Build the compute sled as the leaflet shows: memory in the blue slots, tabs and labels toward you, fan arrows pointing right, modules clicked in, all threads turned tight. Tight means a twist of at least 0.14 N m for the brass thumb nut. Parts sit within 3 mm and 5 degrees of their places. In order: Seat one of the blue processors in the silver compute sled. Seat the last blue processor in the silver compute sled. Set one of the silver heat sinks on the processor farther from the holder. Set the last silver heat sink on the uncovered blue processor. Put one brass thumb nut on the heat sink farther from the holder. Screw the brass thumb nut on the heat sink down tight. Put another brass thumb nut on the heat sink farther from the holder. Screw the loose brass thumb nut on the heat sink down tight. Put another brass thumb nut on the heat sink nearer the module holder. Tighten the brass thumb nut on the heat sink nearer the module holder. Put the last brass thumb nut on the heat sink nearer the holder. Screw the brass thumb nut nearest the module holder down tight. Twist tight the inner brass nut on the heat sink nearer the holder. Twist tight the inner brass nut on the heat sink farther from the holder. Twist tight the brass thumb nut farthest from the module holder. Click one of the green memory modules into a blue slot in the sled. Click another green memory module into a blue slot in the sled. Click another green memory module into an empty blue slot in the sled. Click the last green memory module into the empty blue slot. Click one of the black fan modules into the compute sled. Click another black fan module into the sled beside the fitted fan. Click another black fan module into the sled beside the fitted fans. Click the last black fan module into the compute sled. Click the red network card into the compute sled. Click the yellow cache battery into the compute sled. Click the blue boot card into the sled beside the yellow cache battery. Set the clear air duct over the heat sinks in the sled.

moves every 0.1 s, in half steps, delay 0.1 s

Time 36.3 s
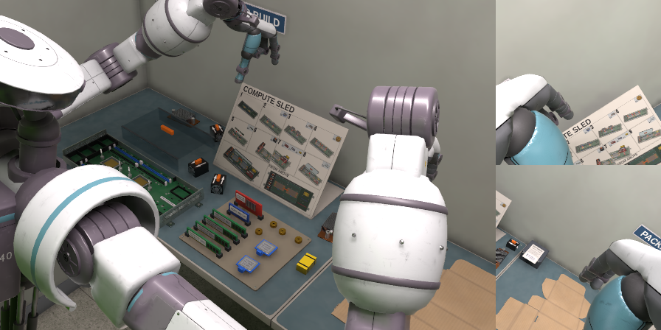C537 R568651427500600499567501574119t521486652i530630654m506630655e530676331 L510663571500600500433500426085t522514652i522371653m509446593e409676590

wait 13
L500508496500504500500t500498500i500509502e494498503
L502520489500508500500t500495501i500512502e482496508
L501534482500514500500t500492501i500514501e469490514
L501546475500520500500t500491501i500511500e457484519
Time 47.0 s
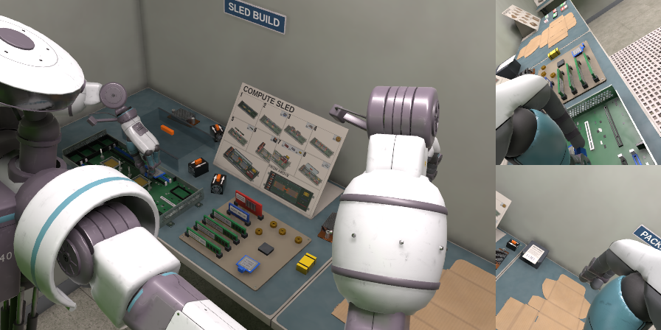C537 R568651427500600499567501574119t521486652i530630654m506630655e530677331 L423759585504600498418504557001t521457653i524427655m509444579e295685578

L417500563
L419500564
L419502564
L419504564
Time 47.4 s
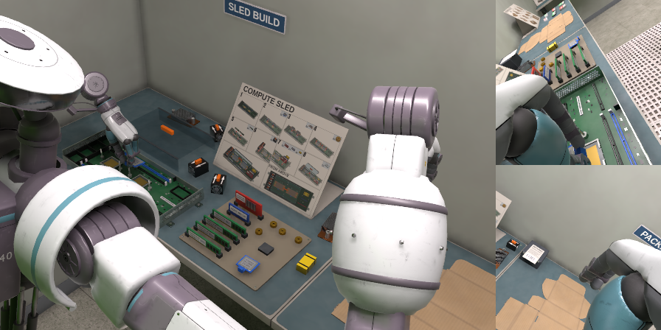C537 R568651427500600499567501574119t521486652i530630654m506630655e530677331 L407759597504600498418505558001t521457653i524427655m509444579e288679574

L417508563
L421516561502502501500
L434534550
L450548538
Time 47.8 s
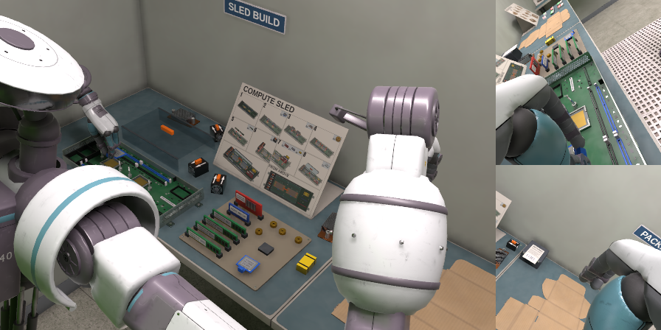C537 R568651427500600499567501574119t521486652i530630654m506630655e530677331 L390761610504600498419505558001t521457653i524427655m509444579e283673570

L475546520
L493536508
L500520500
hold
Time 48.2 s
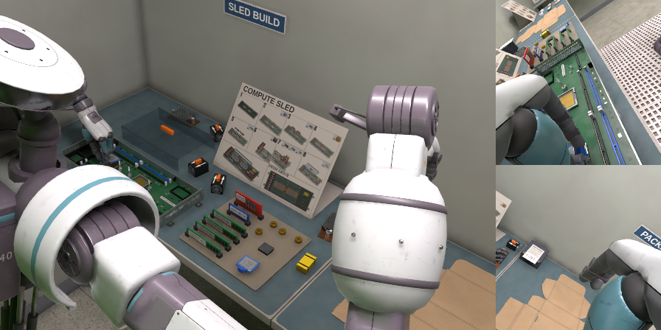C537 R568651427500600499567501574119t521486652i530630654m506630655e530677331 L385770614504600498419504558001t521457653i524427655m509444579e283675571

Lt503486496
hold
hold
L499502497501502503500
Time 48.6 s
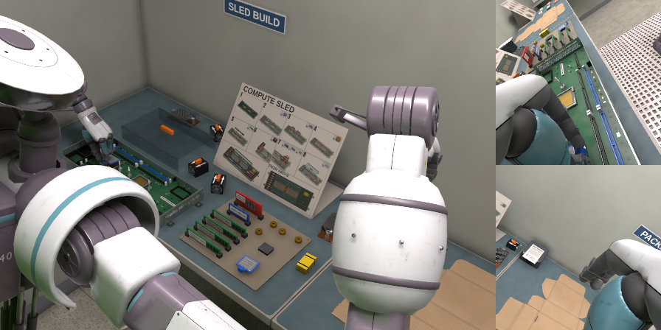C537 R568651427500600499567501574119t521486652i530630654m506630655e530676331 L385771614504600498419504558001t522457653i524427655m509444579e283676571

L500504493
L500508493501500503500
L499510497
L500510500
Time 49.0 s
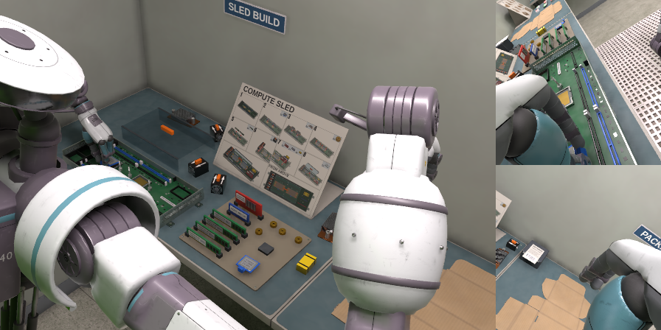C537 R568651427500600499567501574119t521486652i530630654m506630655e530676331 L385772613502600499419502559001t522457653i524427655m509444579e283676571

L500508500
L500508500
L500508500
L500506500
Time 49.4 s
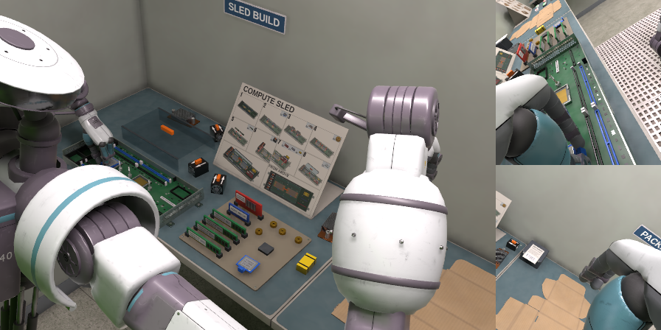C537 R568651427500600499567501574119t521486652i530630654m506630655e530676331 L385774613502600499419502559001t522457653i524427655m509444579e284677571

L500504500
L500504500
L500504500
hold
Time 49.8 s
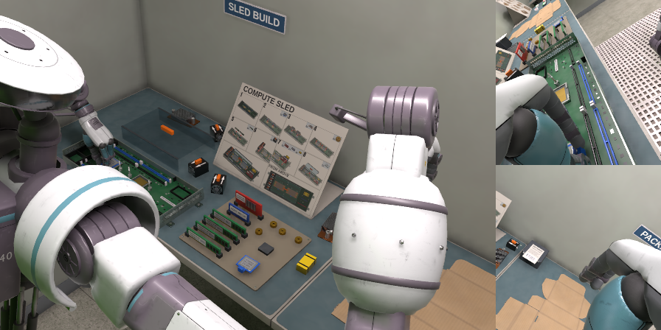C537 R568651427500600499567501574119t521486652i530630654m506630655e530676331 L385775613502600499419502559001t522457653i524427655m509444579e284677571

L500502500
hold
hold
hold
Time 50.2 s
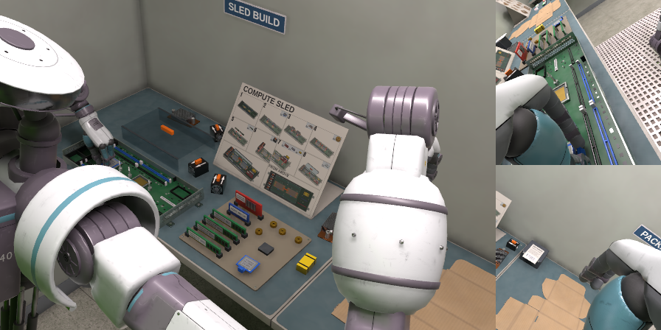C537 R568651427500600499567501574119t521486652i530630654m506630655e530676331 L385775613502600499419502559001t522457653i524427655m509444579e284678571

Lt501493498i501507498
Lt500501500i500501500
Li500499500
hold
Lt501500500i500499500
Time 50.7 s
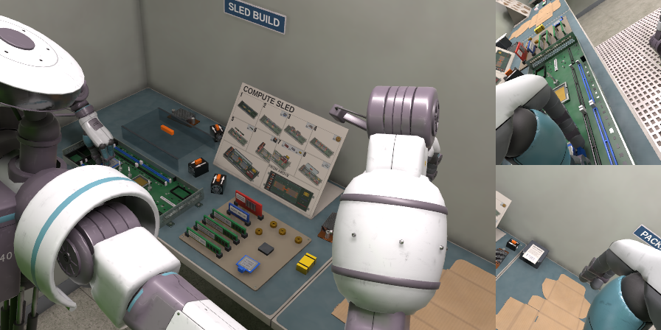C537 R568651427500600499567501574119t521486652i530630654m506630655e530676331 L385775613502600499419502559004t521459653i524425655m509444579e284677571

Li500499500
Lt500505500i499495500m500500501
Lt500508499i499491499m500499504
Li499490499m500499506
Lt500503500i499491500m500501505
